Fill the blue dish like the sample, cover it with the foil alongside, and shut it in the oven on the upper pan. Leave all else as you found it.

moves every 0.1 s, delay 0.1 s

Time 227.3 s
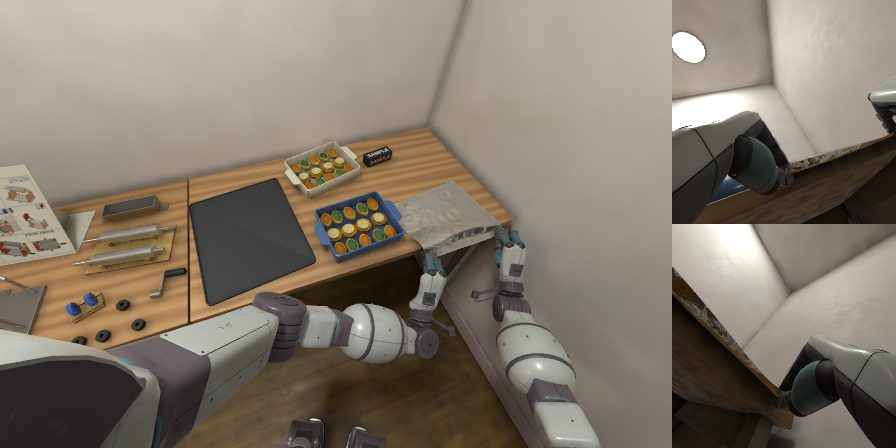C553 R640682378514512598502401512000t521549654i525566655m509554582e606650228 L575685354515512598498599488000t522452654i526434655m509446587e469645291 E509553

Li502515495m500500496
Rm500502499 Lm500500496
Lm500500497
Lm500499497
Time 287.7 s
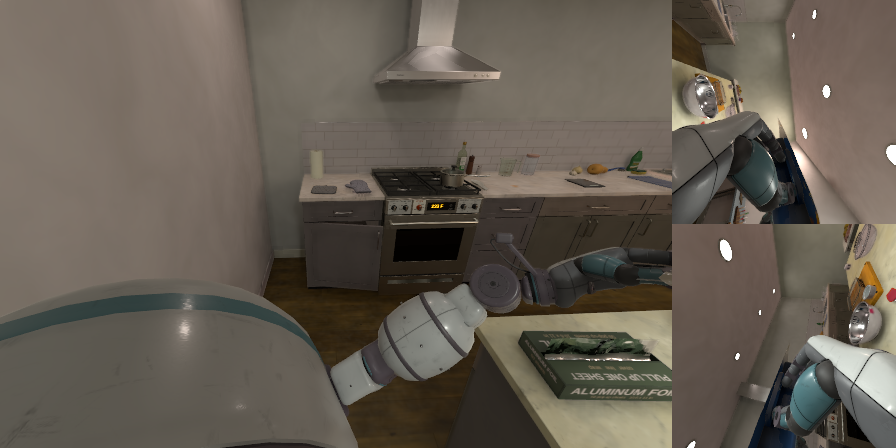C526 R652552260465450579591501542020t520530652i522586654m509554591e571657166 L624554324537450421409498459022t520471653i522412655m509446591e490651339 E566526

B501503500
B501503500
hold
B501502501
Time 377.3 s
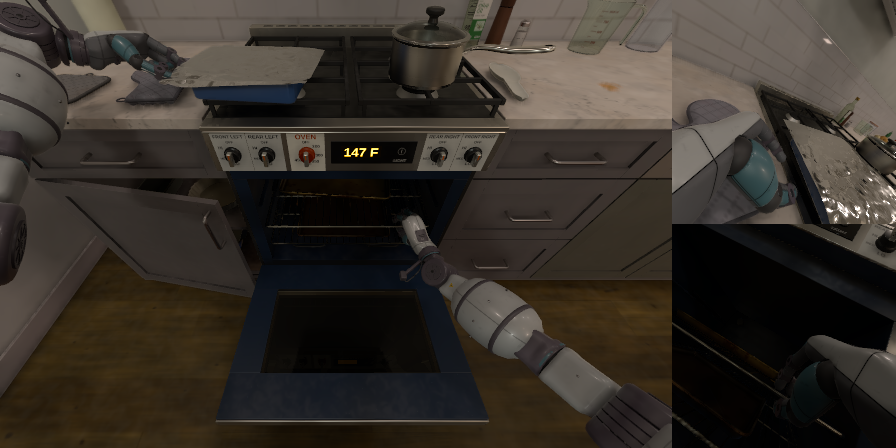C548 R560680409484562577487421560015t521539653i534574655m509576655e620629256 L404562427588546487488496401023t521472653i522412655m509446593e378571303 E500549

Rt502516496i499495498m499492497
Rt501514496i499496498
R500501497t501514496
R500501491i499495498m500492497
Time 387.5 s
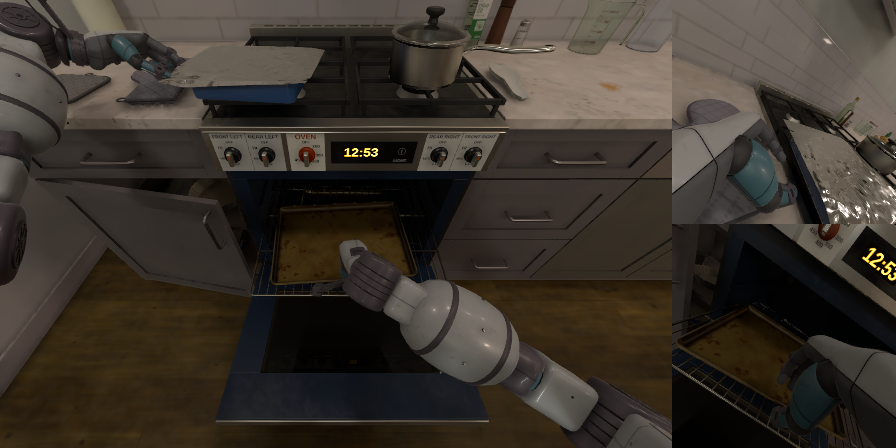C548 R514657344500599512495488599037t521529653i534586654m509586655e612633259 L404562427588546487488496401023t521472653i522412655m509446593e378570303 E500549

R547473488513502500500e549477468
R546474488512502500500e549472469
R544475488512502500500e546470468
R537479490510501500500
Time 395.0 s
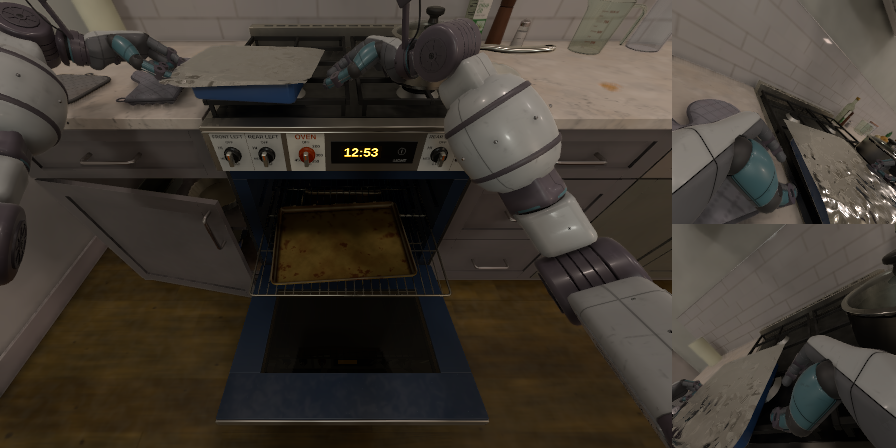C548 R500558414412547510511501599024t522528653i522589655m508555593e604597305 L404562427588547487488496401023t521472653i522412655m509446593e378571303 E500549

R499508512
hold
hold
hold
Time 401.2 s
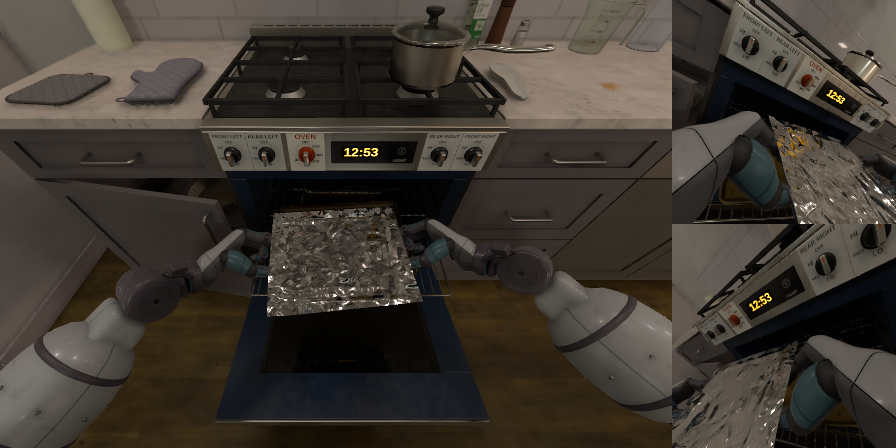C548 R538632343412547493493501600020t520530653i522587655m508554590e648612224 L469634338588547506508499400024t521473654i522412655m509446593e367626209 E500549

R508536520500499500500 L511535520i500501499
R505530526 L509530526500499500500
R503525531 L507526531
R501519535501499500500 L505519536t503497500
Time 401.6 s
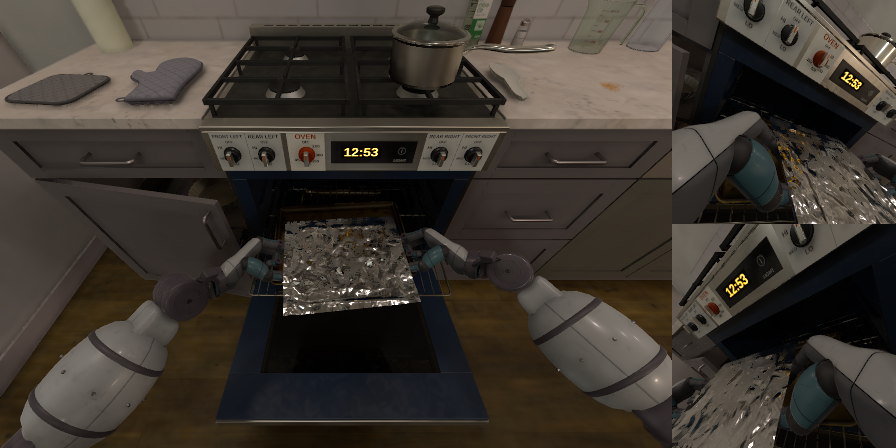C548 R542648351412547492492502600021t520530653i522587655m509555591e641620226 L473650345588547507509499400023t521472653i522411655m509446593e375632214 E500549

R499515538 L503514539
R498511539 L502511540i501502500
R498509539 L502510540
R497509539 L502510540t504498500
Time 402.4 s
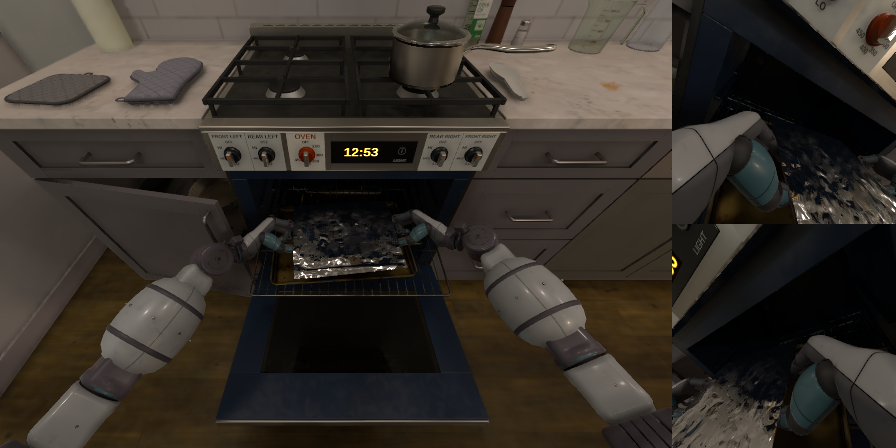C548 R543663382412547492492502600021t520530653i522587655m509555591e620631251 L473665376588547507509498400023t521472653i522411655m509446593e387637240 E500549

R497516501 L502516503
R497512499 L503513501
R497510499 L502511500i500503500
R497508499 L502508501
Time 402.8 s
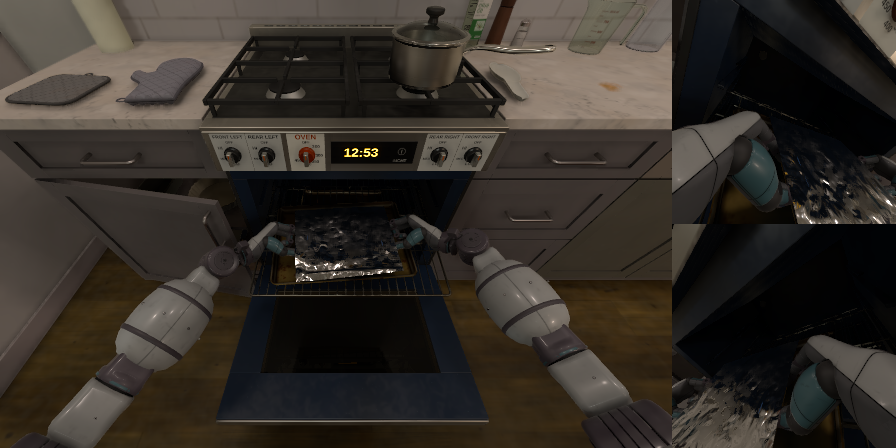C548 R543670384412547492492501600021t520530653i522587655m509555591e618632252 L473672377588547507509498400023t521472653i522411655m509446593e389638240 E500549

R497507499 L502507501t504498500
R498503499
R498500499t501500500 L503499500
Lt503498500
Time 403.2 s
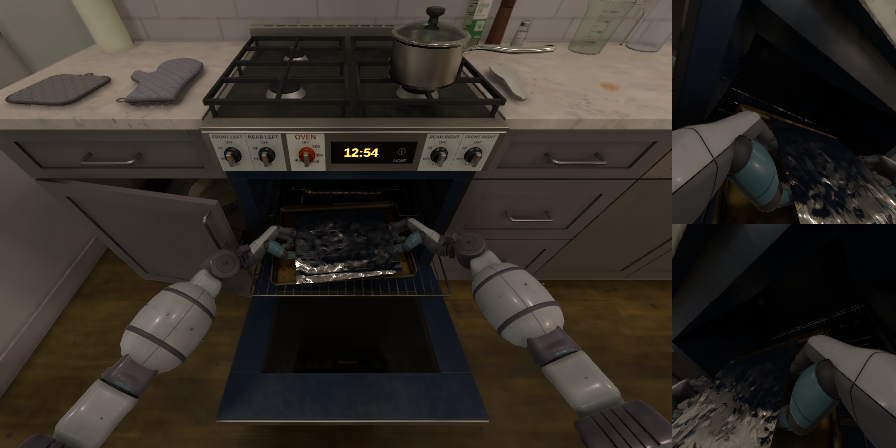C548 R543673384412547492492501600021t521530653i522587655m509555591e616633252 L473676378588547507509498400023t522472653i522412655m509446593e391639241 E500549

hold
Rt500499500i500501500
hold
hold
R497499499500499500500 Li501502500
hold
Li500501500
Lt502499499
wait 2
Lt502499500
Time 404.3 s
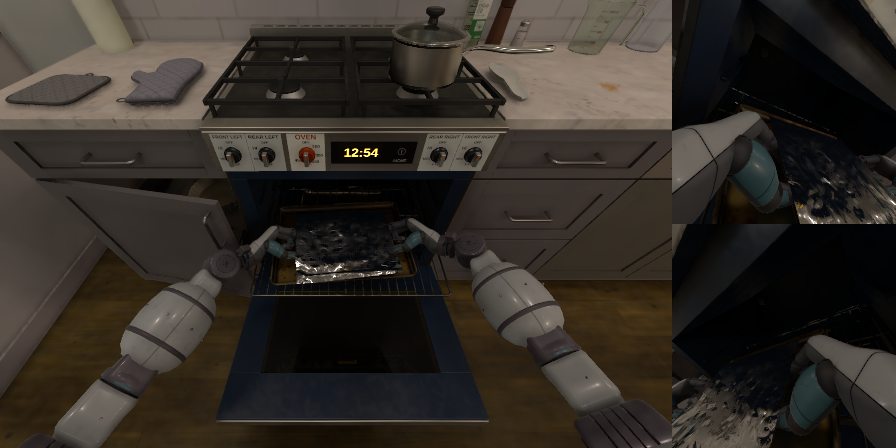C548 R543673384412547492492501600022t521529653i522588654m509555591e616633252 L473676378588547507509498400023t522472653i522412655m509446593e391639240 E500549

Re510492504
Re519484508 Lt501499501
Re522480510
R498499499e520480511 Li500500499
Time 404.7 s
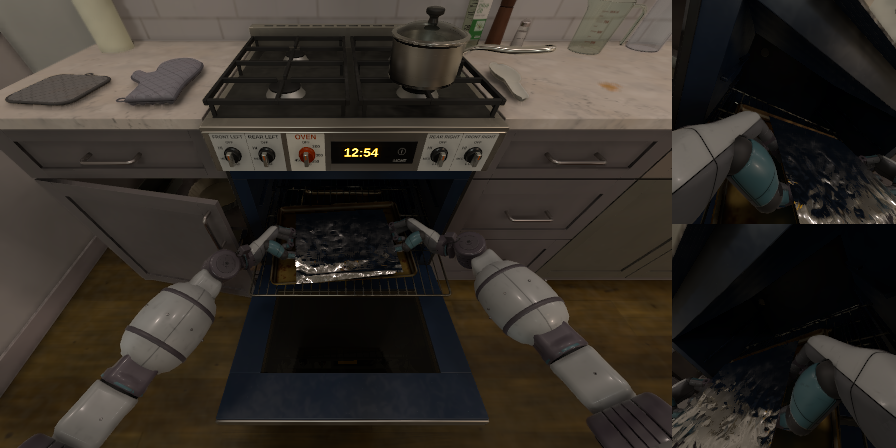C548 R543673384412547492492501600022t521529653i522588654m509555591e622628255 L473676378588547508509498400023t522472653i522412655m509446593e391639240 E500549

Rt500501500i500498500e518481511
Re516481511
R502499499e513484508 L499498500
R509498498t501499500i500499500 L491497498501500500500
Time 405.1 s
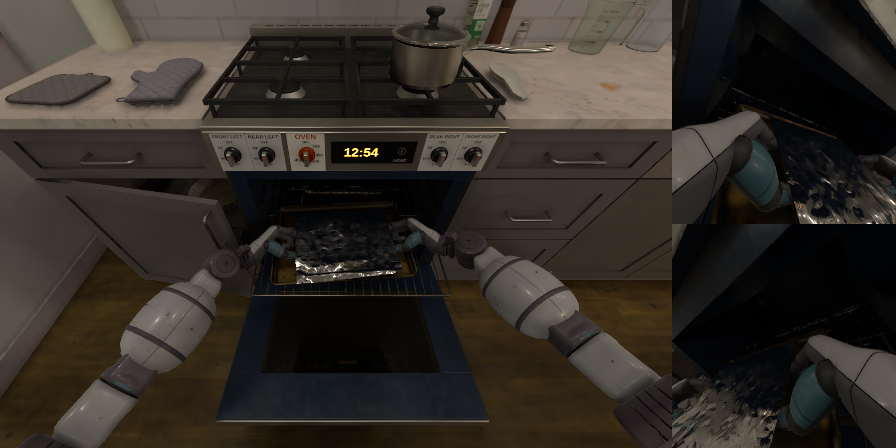C548 R543673384412547492492501600021t521530653i522588654m509555591e628622258 L473676377588547507509498400022t522472653i522412654m509446593e391639240 E500549

R516496497 L484495496
R521493496t500498500i500501500m500500502 L480493493t501500500i500500501
R521493495 L479493491t499500500
R521493495t500499500 L479493491t499501500
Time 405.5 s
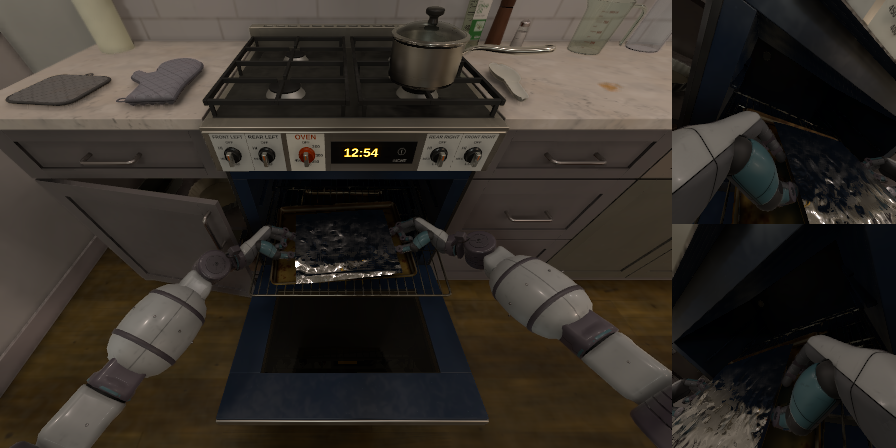C548 R550672383412547492491501600023t521528653i522588655m509555592e631619257 L467673376588547508509499400022t523471653i522412655m509446593e387637238 E500549

R520489494 L481489489
R519484491 L483483486t499501500
R518480484500501500500e524483484 L486478479
R517476476500502500500 L489476470
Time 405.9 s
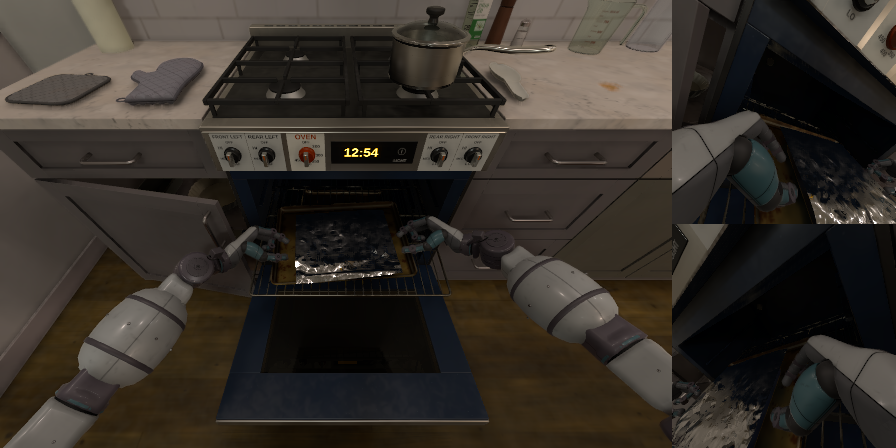C548 R558666380412547492491501600023t521528653i522588655m509555593e637616253 L459668370588547508509499400023t522472653i522412655m509446593e381634233 E500549

R517477466500505500500 L492477460
R515480456500508500500 L494479452
R511484448500511501500e536466450 L487480451501500502500
R506486445500512501500 L476480456502499504500
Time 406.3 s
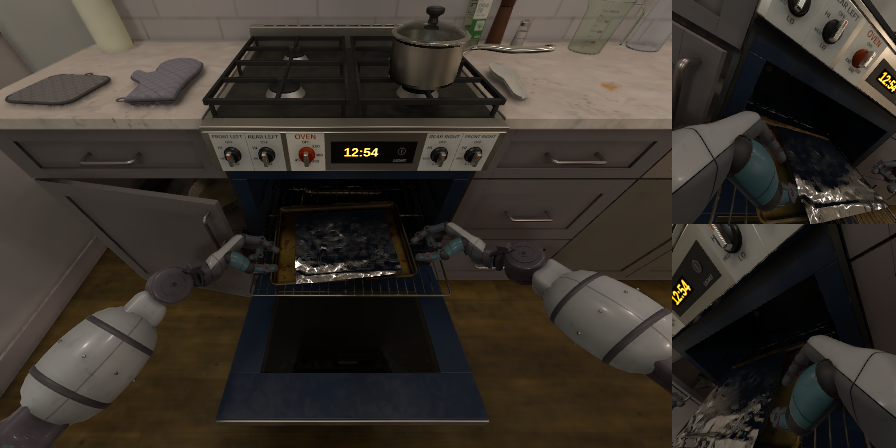C548 R564657365412548500501501600023t521528653i522588655m509555593e651605239 L455658353587548508510499400023t521472653i522412655m509446593e370628219 E500549

R497490446500514500500 L464479467503498506500
R484495450500516500500e526452484 L456481478504497508500
R474500454501517501500e517462499 L451483485504497509500
R469506458500518501500e506485502 L448483488504496509500
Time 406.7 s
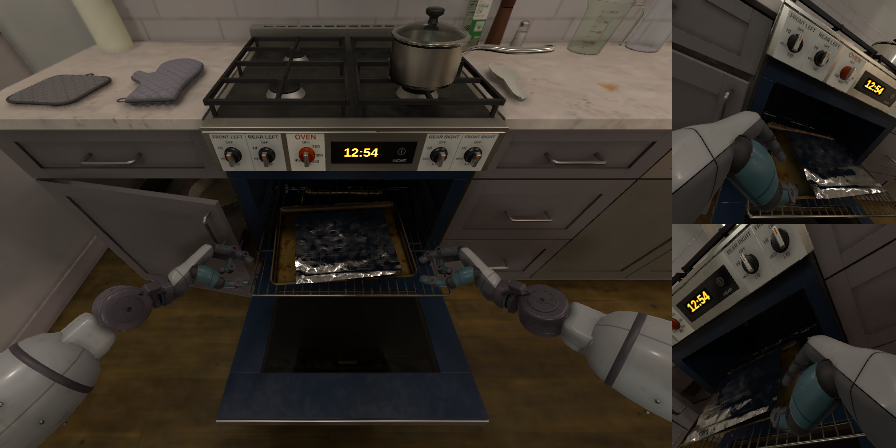C548 R561654344414548520523500597023t521528653i522588655m509555593e664586226 L440650341581556514514506401023t521472653i522412655m509446593e357614203 E500549

R465505460500518501500e497508498 L447482488504496510500
R464507460499519500500e490526494 L448482487505496510500
R461508463500518499500e481542491 L448482487505497510500
R456509470500518500500e470559487 L448483487504497510500
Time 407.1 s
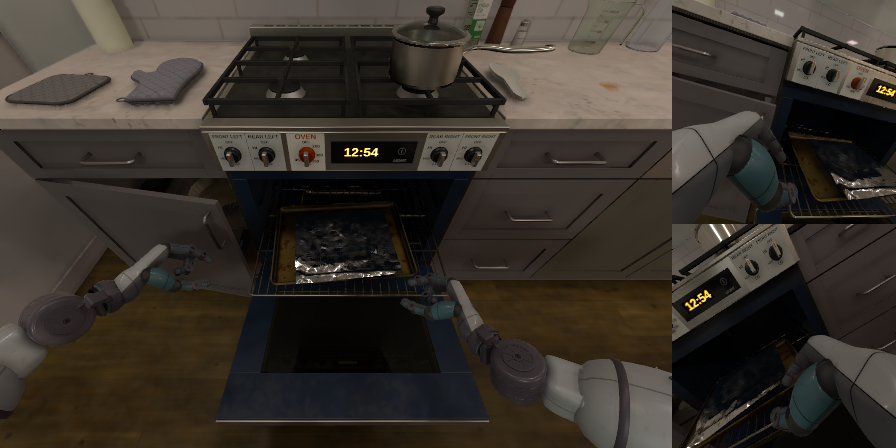C548 R548656328423547542548500588023t521528653i522588655m509555593e665585225 L417643335572566523518514403023t521472653i522412655m509446593e346596193 E500549

R454511479500516500500 L453484489504496509500
R454512489500513500500 L461488491503497507500
R455512498501510500500 L472492494502498505500
R456512504500509500500 L486497497501499503500
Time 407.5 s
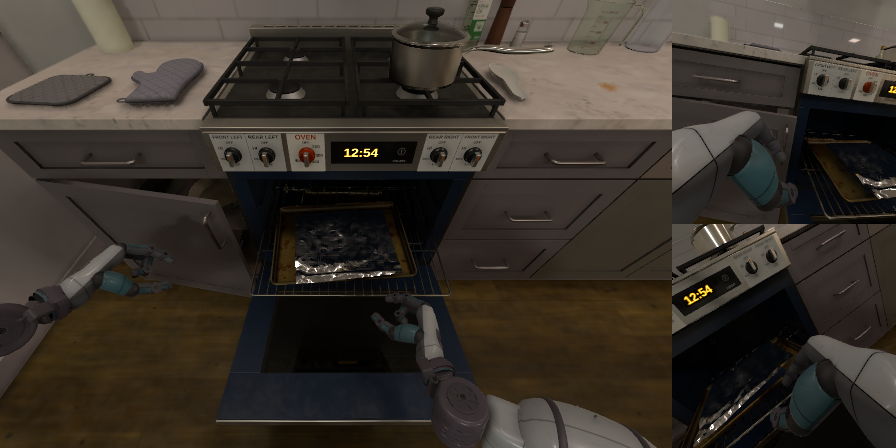C548 R531660321433547557565500576023t521528653i522588655m509555593e651610221 L399637331563572529520522404023t521472653i522412655m509446593e343585183 E500549

R458512506500508500500 L496500499
R459511506500508500500
R460511506500507500500e450540505
R460511506500507500500e449536506
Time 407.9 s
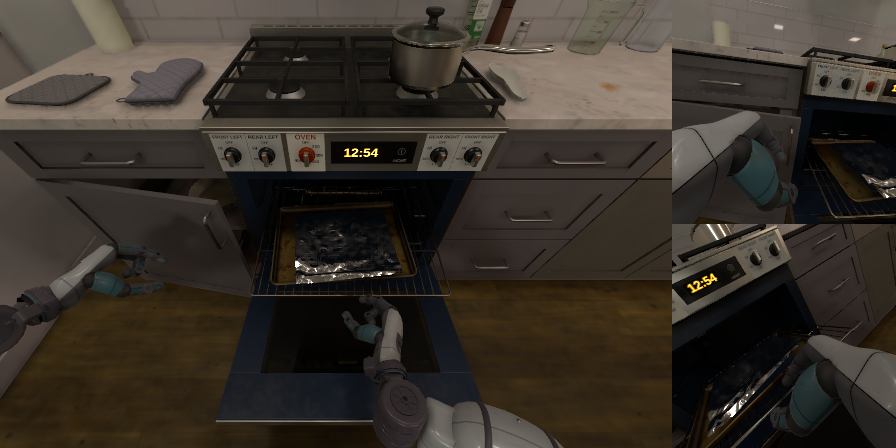C548 R514665323440547565574500567023t521528653i522588655m509555593e630631221 L397636331561573530520523405023t521472653i522412655m509446593e343584180 E500549

R462512507500507500500e450531506
R466512509500506500500e454525506
R474512511500504500500e464518507
R484512514500502500500e476510508
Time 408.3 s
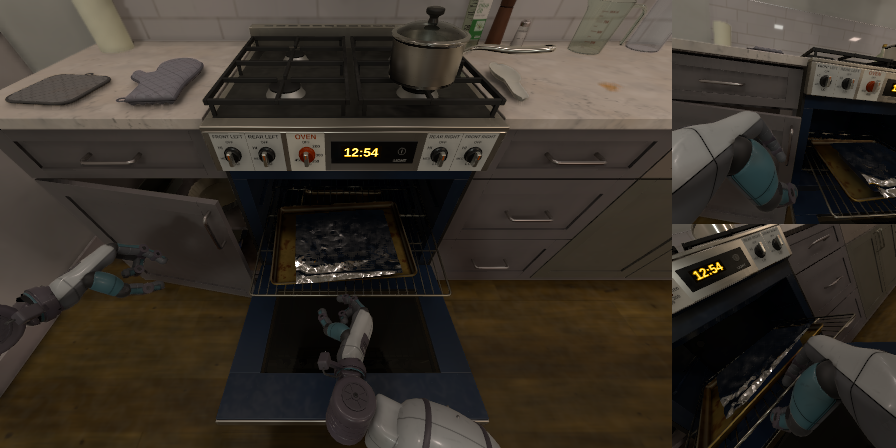C548 R499670327447547570580500560023t521528653i522588655m509555593e610644223 L397636331561573530520523405023t521472653i522412655m509446593e343584180 E500549

R491511514500501500500e486505509
R495510514
R497508510
R498504505
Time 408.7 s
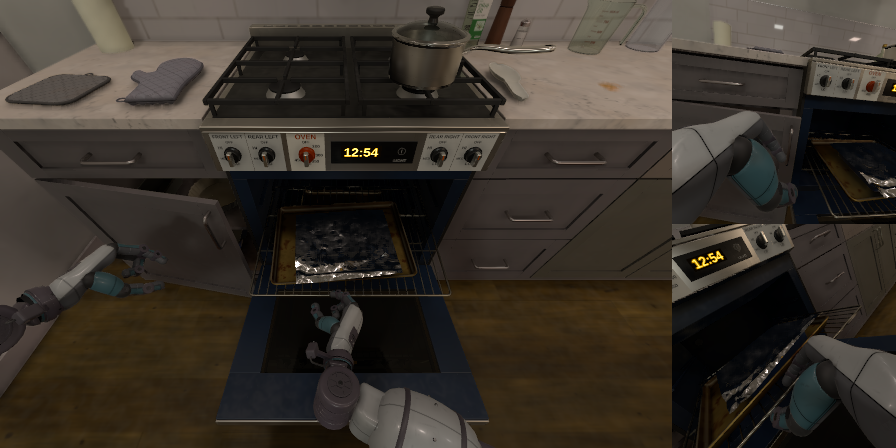C548 R495675333448547571581500559023t521528653i522588655m509555593e602647226 L397636331561573530520522405023t521472653i522412655m509446593e343584180 E500549

hold
hold
R501500500
hold
hold
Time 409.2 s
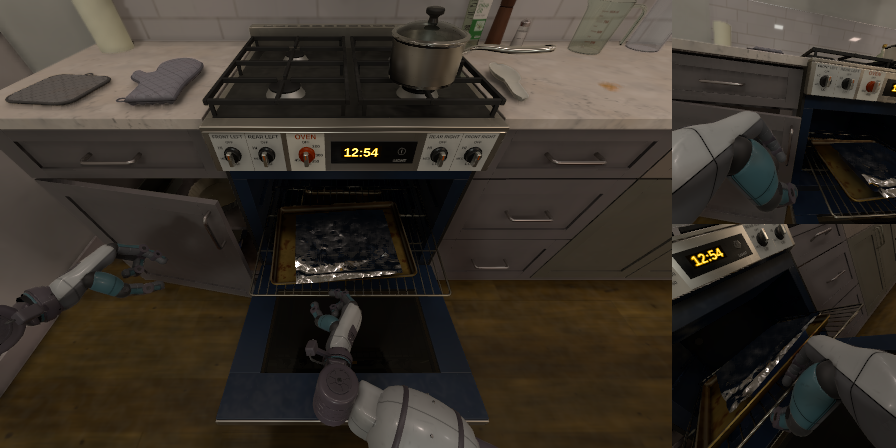C548 R495675333448547571581500559023t521528653i522588655m509555593e601648227 L397636331561573530520523405023t521472653i522412655m509446593e343584180 E500549

hold
R501500500
hold
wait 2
R499500502501504500500
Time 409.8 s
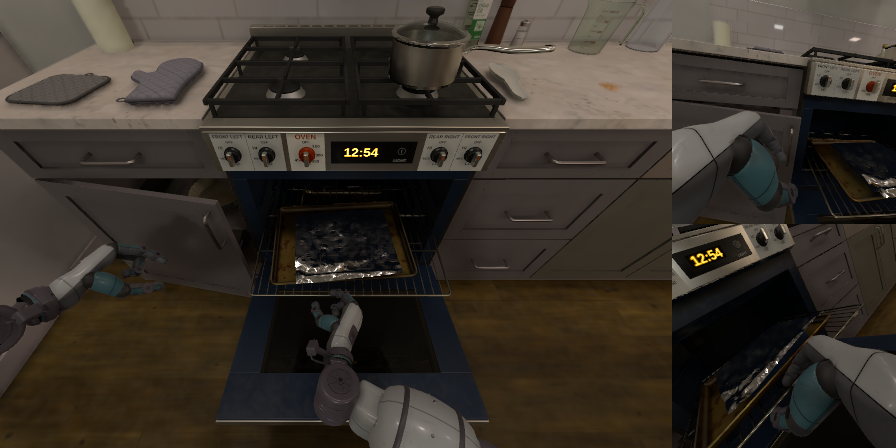C548 R495675333448547571581500559023t521528653i522588655m509555593e602647227 L397636331561573530520523405023t521472653i522412655m509446593e343584180 E500549

R498501505501509500500
R496501507502513501500
R496501509503516502500
R496501510503516501500e460512500
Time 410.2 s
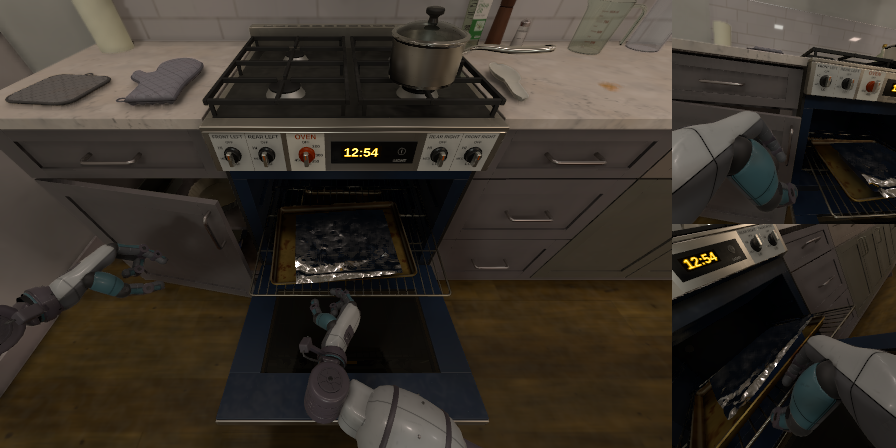C548 R495675335455545577586500550023t521528653i522588655m509555593e594650226 L397636331561573530520523405023t521472653i522412655m509446593e343584180 E500549

R496501510503515501500e462509503
R497501510502512501500e470506504
R498501510501508501500e478504505
R499500513501504500500e487502508
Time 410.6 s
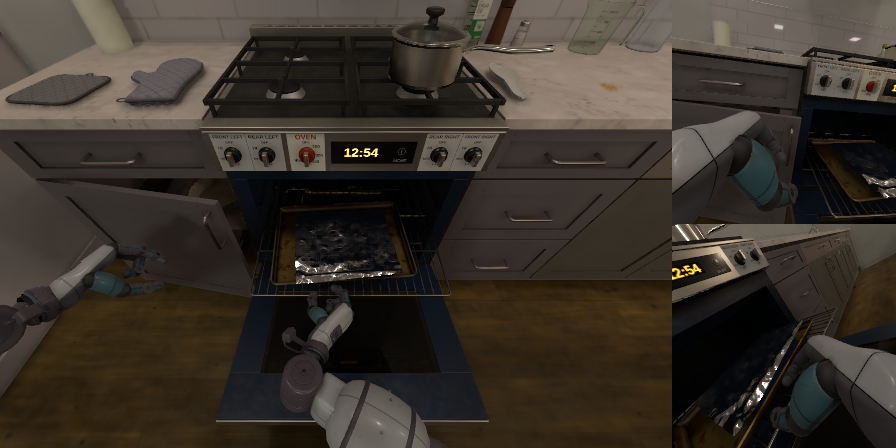C548 R495676340471541586595500531023t521528653i522588655m509555593e579655226 L397636331561573530520522405023t521472653i522412655m509446593e343584180 E500549

R500500516e493500510
R500500520e495499513
R500500524e495499516
R500499526e494499517
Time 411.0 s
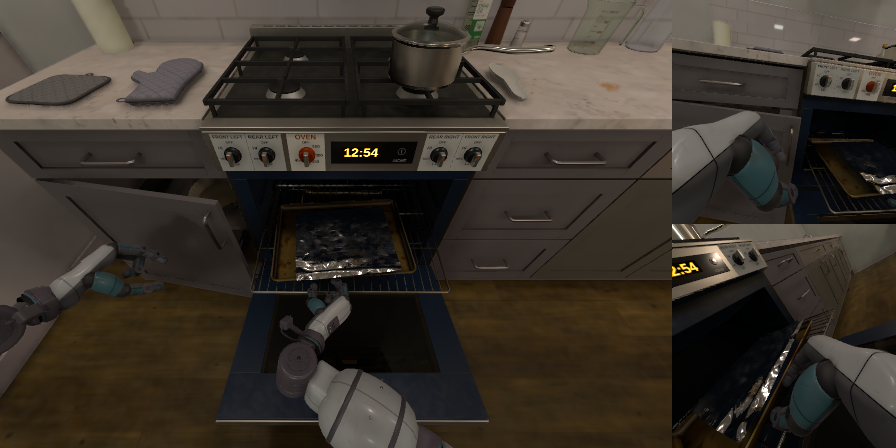C548 R494676346475541588596500528023t521528653i522588654m509555593e575655230 L397636331561573530520523405023t521472653i522412655m509446593e343584180 E500549

R500500526e494498517
R500500525e494497517
R500500525e494497516
R500500524e494498516
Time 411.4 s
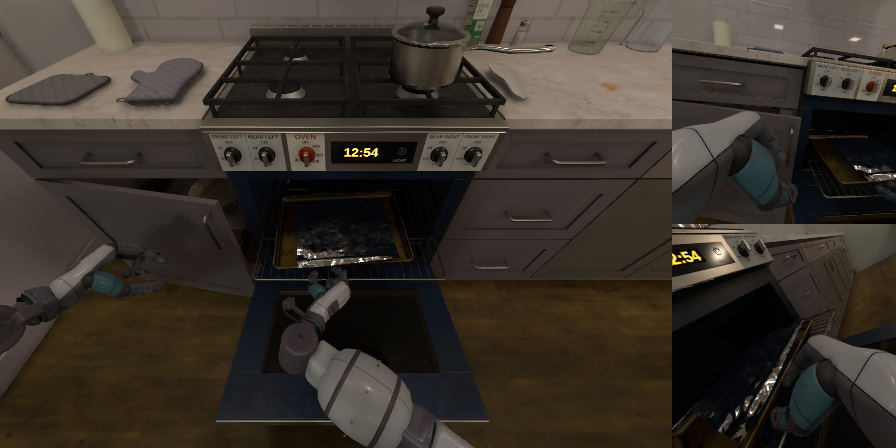C548 R494676357475540588596500528023t521528653i522588654m509555593e573654237 L397636331561573530520523405023t521472653i522412655m509446593e343584180 E500549

R500500521e495498514
R500500512
R500499504
R500500500
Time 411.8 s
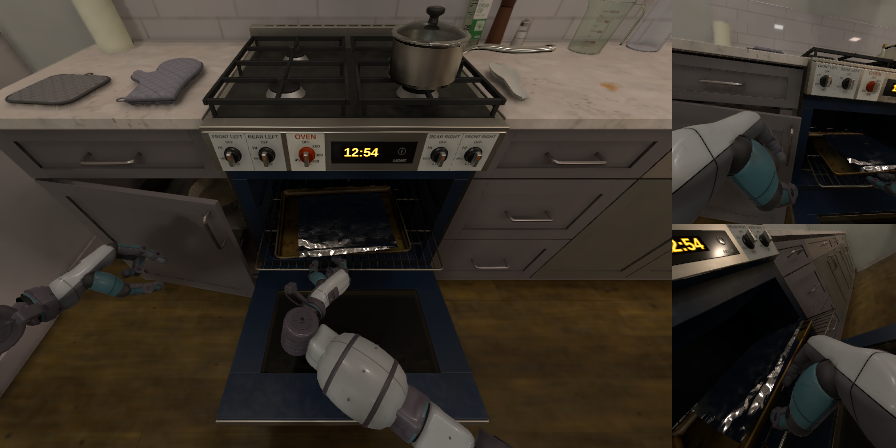C548 R494676365475540588596500528023t521528653i522588655m509555593e571653242 L397636331561573530520522405023t521472653i522412655m509446593e343584180 E500549

hold
hold
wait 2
R499500499
hold
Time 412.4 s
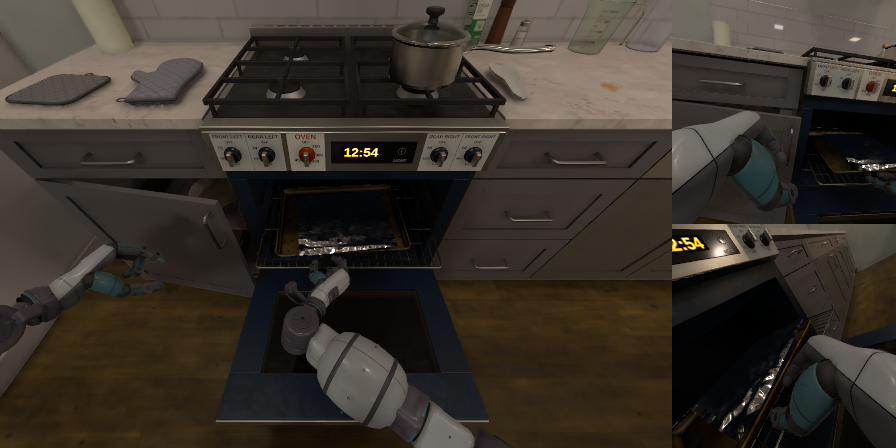C548 R494676365474541588596500528023t521528653i522588655m509555593e571653242 L397636331561573530520523405023t521472653i522412655m509446593e343584180 E500549

hold
hold
R500500505
R500500511
R500500519
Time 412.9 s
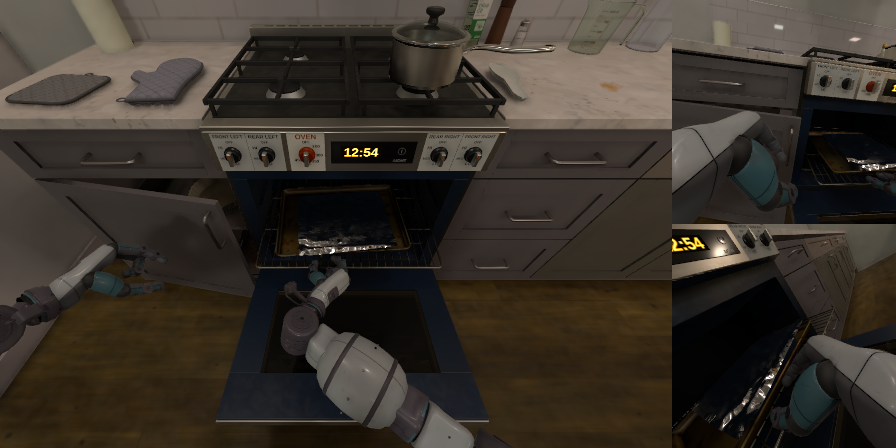C548 R494676366475541588596500528023t521528653i522588655m509555593e570653243 L397636331561573530520523405023t521472653i522412655m509446593e343584180 E500549

R500500524e493496517
R500500529e493494521
R500500530e492494521
R500500530e491494520
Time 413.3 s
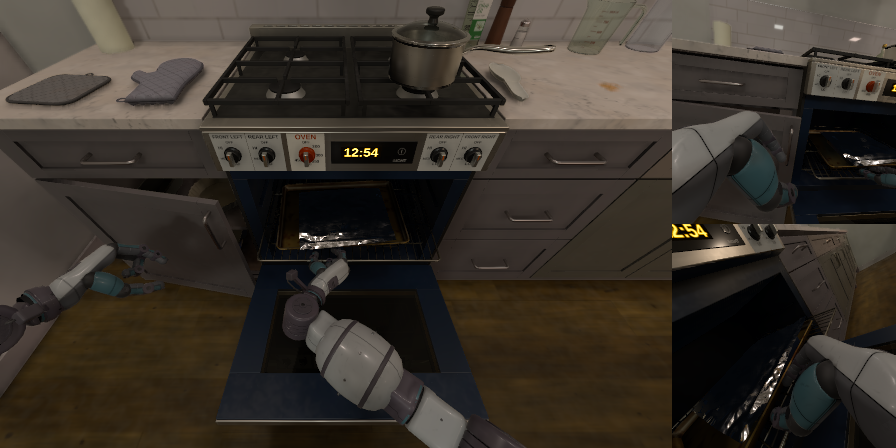C548 R494676375475540588596500528023t521528653i522588654m509555593e568652249 L397636331561573530520523405023t521472653i522412655m509446593e343584180 E500549

R500500529e491494520
R499499529e491494520
R500499529e491493520
R500499530e491492520
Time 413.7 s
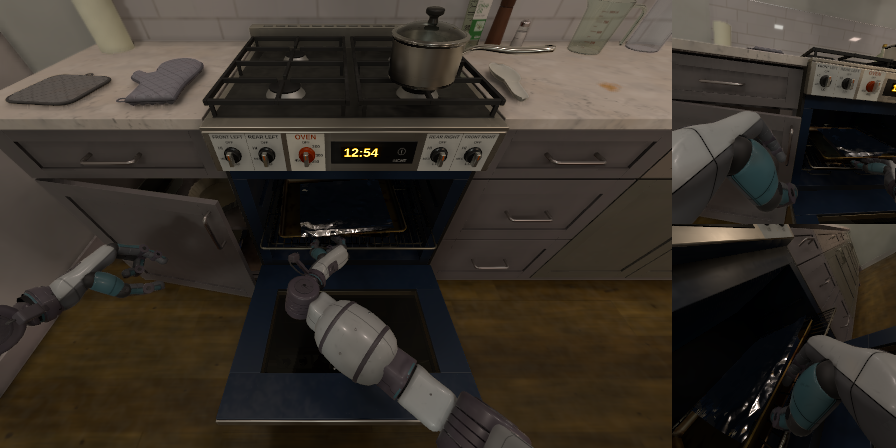C548 R494676388475540588596500528023t521528653i522588655m509555593e564649257 L397636331561573530520523405023t521472653i522412655m509446593e343584180 E500549

R500500529e490492520
R500500526e491492518
R500500523e492493516
R500500518e493494513
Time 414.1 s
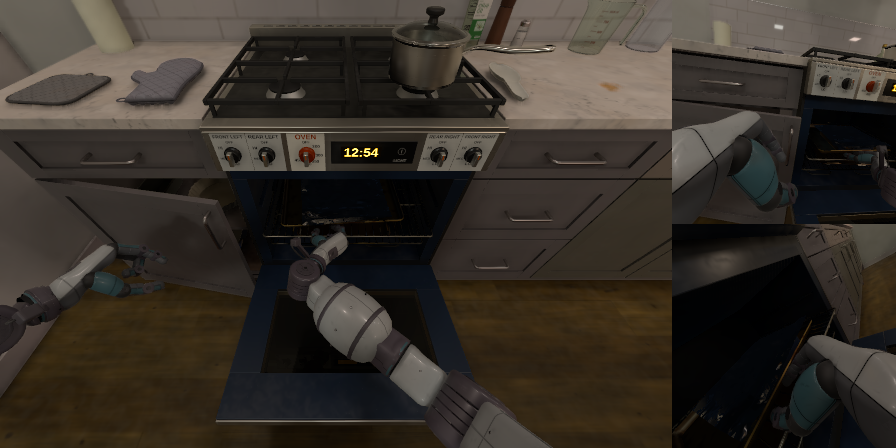C548 R494676400475540588596500528023t521528653i522588655m509555593e560646265 L397636331561573530520522405023t521472653i522412655m509446593e343584180 E500549

R500500515
R500500512
R500500511
R500500510
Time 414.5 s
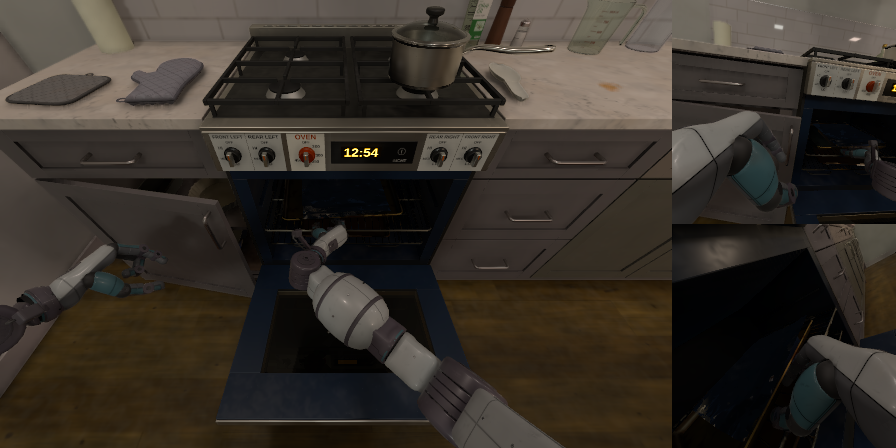C548 R494676407474540588596500528023t521528653i522588655m509555593e557643270 L397636331561573530520523405023t521472653i522412655m509446593e343584180 E500549

R500499510
R499500511
R498500512
R497500514
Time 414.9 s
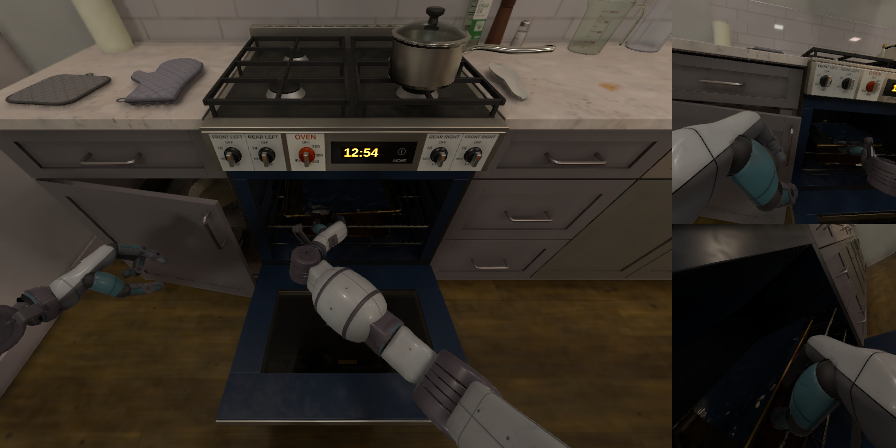C548 R494676411475541588596500528023t521528653i522588654m509555593e555642273 L397636331561573530520523405023t521472653i522412655m509446593e343584180 E500549

R497500516e492492514
R496500516e492491514
R496500516i500501501e491492513
R495499516e489492512
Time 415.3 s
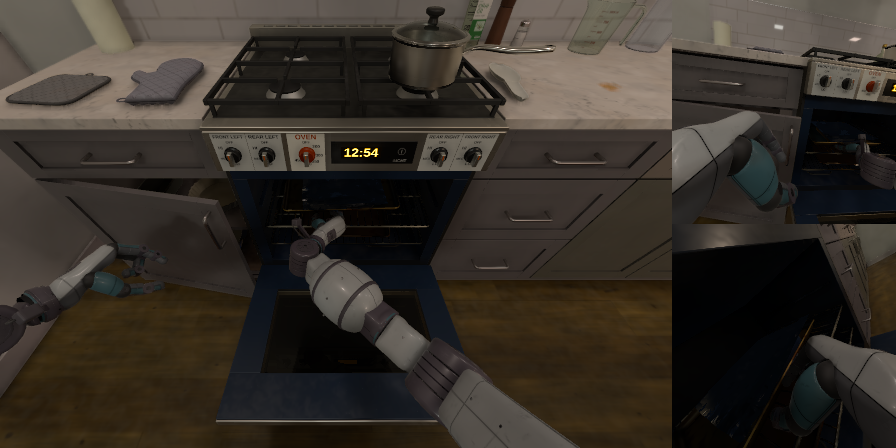C548 R492676417475540588596500528023t521528653i522587654m509555593e552639277 L397636331561573530520523405023t521472653i522412655m509446593e343584180 E500549

R496500516i500502501e489491512
R496500516e489491512
R496500516e489491512
R495500515e489490513
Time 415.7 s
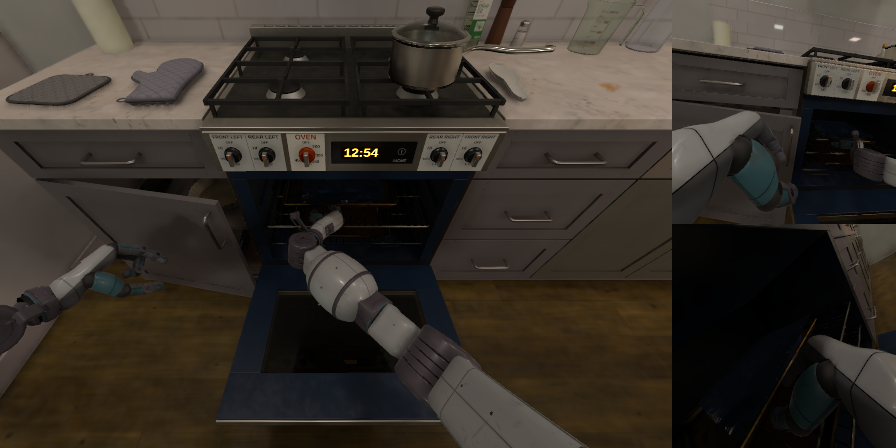C548 R490676424475540588596500528023t521528653i522588655m509555593e547635282 L397636331561573530520523405023t521472653i522412655m509446593e343584180 E500549

R495500515i499501499e492486517
R495500515e495483520
R497499515e496483520
R498499510e498489513
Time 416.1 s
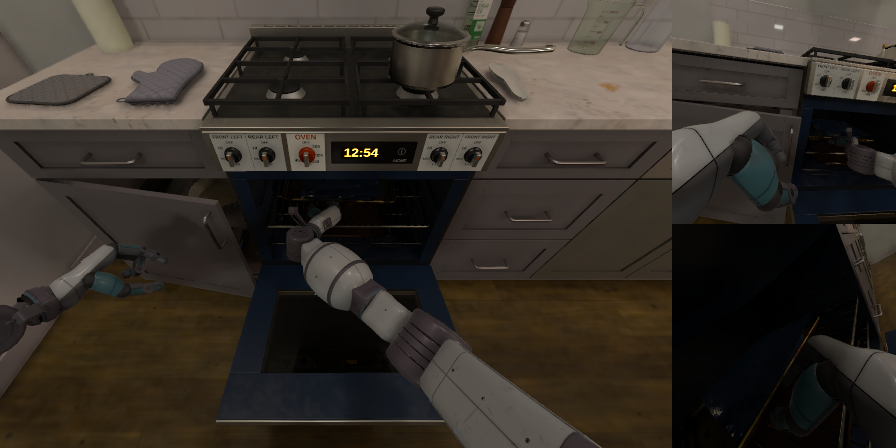C548 R488676430475540588596500528023t521528653i522589655m509555593e543630289 L397636331561573530520523405023t521472653i522412655m509446593e343584180 E500549

hold
hold
hold
R502497488t500502500
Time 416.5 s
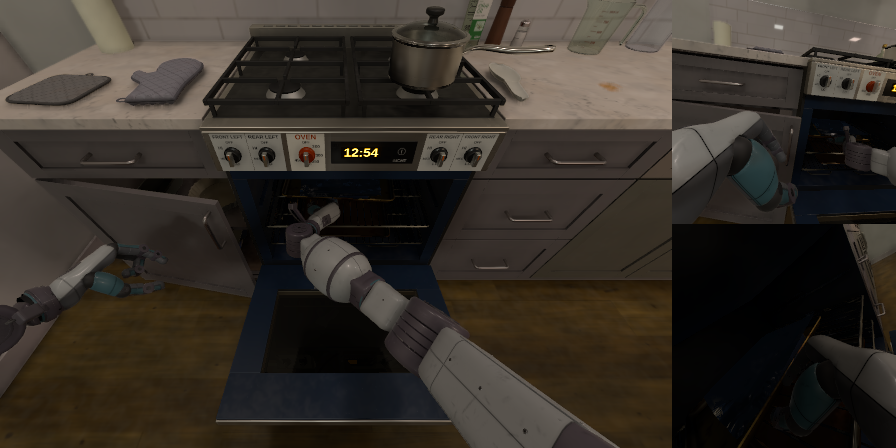C548 R488676432475540588596500528024t521528653i522589654m509555593e543627292 L397636331561573530520523405023t521472653i522412655m509446593e343584180 E500549

R504494476t500505500i500497500
R506492465
R508491461500499500500t500504500i501496500e535521475
R516494457500496500500t500504500i501496500e547520472
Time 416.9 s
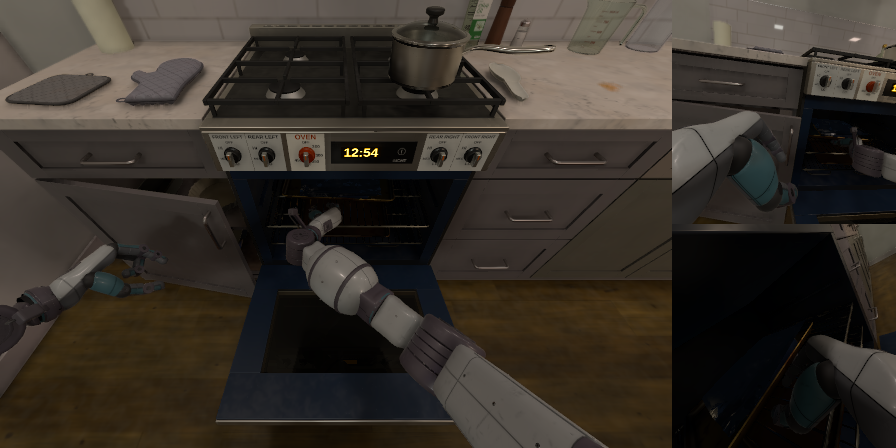C548 R489673421474541587596500528018t522532653i522587654m509555593e550633286 L397636331561573530520523405023t521472653i522412655m509446593e343584180 E500549

R525496456500493500500e558518468
R533499455501490500500t500503500i500497500e566514464
R536501455501489500500t500503500i500497500e570508463
R538502455501488500500t500504500i500497500e571501464
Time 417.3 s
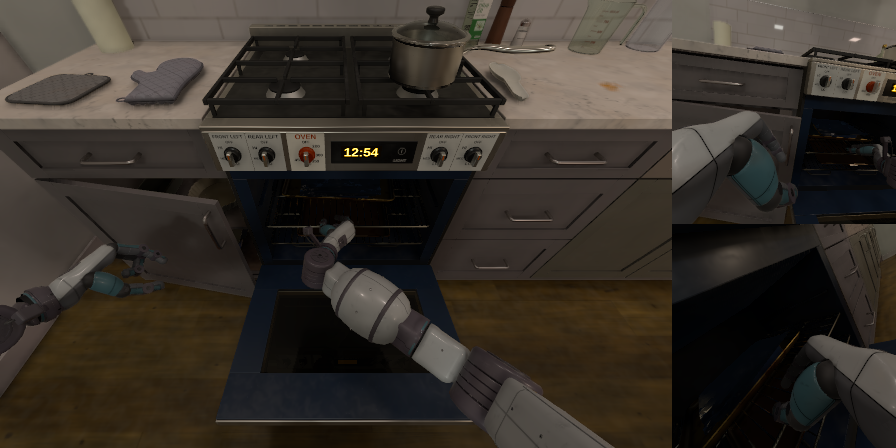C548 R500672403466541584593500538012t522536653i523583654m509555593e572640273 L397636331561573530520523405023t521472653i522412655m509446593e343584180 E500549

R537501455500488501500t500504500i500497500e571495464
R538502455500487501500t499504500i500496500e569489464
R538501455501487500500t499504500e567484465
R539502456501488500500t500504500i501496500e564479465
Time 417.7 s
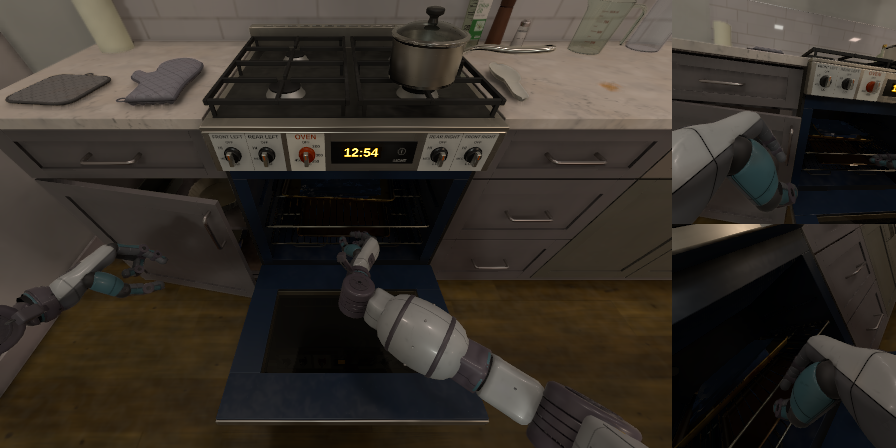C548 R517672382450541576584500555005t521541653i523578655m509555593e607637255 L397636331561573530520523405023t521472653i522412655m509446593e343584180 E500549

R540503457500489501500t500504500i500496500e561476466
R542504459500489501500t500504500e557472466
R543505460501490501500t500504500i500496500e553469466
R545506463501491502500t500504500i500496500
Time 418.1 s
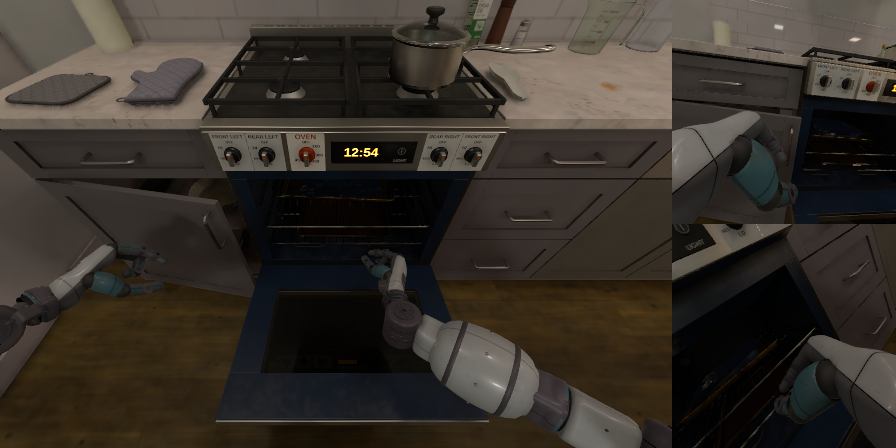C548 R531673366440541569576500566000t521546653i524574655m509555593e626629245 L397636331561573530520523405023t521472653i522412655m509446593e343584180 E500549

R547508465501492502500t500504500i501496500
R548509468501493502500t500504500i501496500
R549510471502495502500i501496500
R550511472502495502500i500496500e529470474
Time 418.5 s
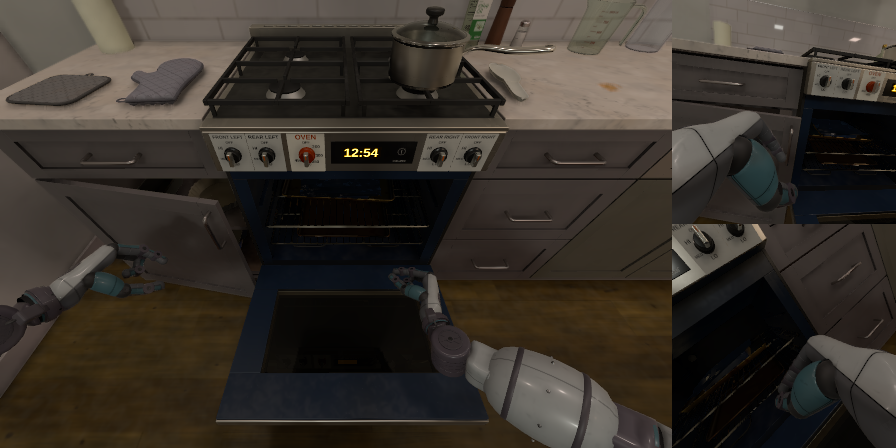C548 R550676352432538563568501573000t522550653i525569655m509555593e644616231 L397636331561573530520523405023t521472653i522412655m509446593e343584180 E500549

R551511473502496502500i500497500e526469477
R551511474501496503500t501510497i501492497m500500498
R550511474501496503500t501514495i502488495m500499496
R551512474502496502500t501506498i501496498
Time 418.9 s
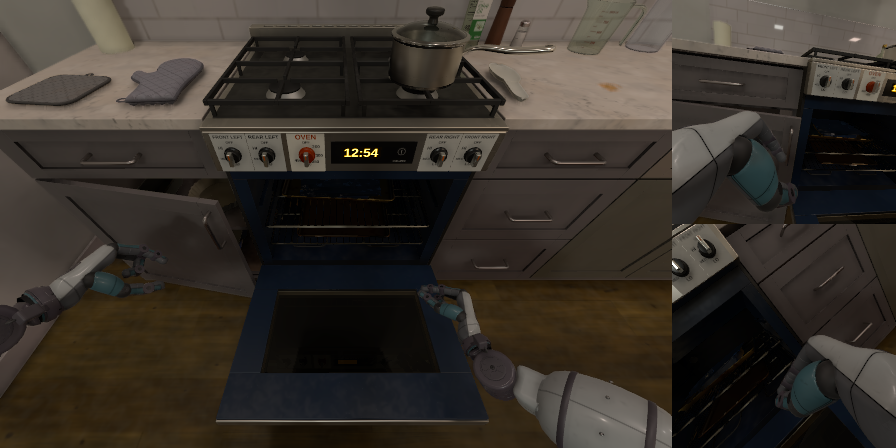C548 R571681341427534559563501577000t521551653i525567655m509555592e655604221 L397636331561573530520523405023t521472653i522412655m509446593e343584180 E500549

R551511475502497502500t500503499i500498500m500500496e516473491
R550511475502497503500m500500496e515473495
R550511475502496503500m500500496
R549512474501496503500i501497499
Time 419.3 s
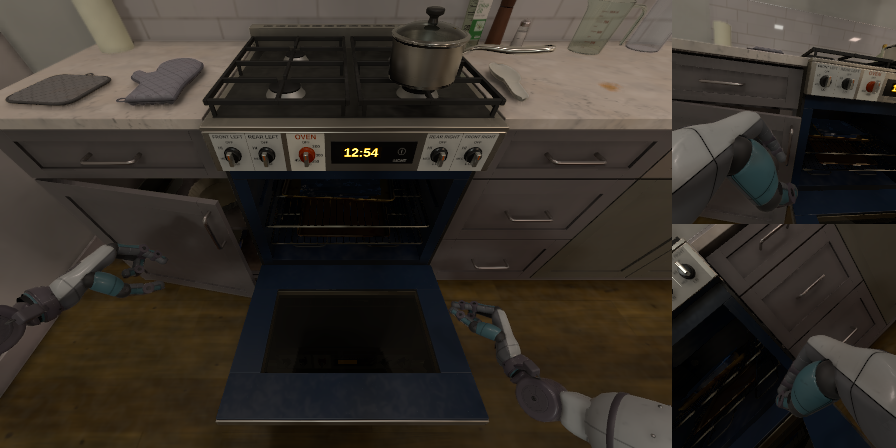C548 R592685330423530556559501580000t521552653i524568655m509554586e662592216 L397636331561573530520523405023t521472653i522412655m509446593e343584180 E500549

R550511474501496503500
R549512473501496503500
R548515474502496502500
R543523474502496502500
